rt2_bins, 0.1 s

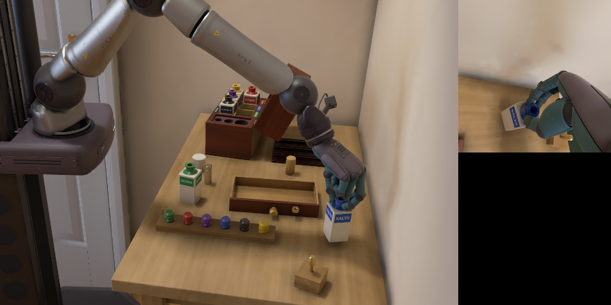R 692 -228 111, 0 0 -100, 82 -57 0, 15, tips 15 30 124, 24 60 126, 6 60 125, -10 40 60, -21 39 54. Base. Camera 443 -1122 667, 1 89 -45, 100 0 3

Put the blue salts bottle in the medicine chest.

0 128 128 128 128 128 128 255 128 129 128 128 127 127 129 127 128 128 128 128 128 128 128 128 128 128
